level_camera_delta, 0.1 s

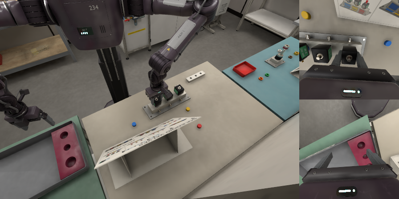R -530 618 302, 0 100 0, 98 0 18, 110. L 26 685 482, 0 100 0, -87 0 -49, 42. Base. Camera 1620, -2 81 58, 100 2 0

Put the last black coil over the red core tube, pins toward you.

R500500500 L500501500500500500517 B500500500
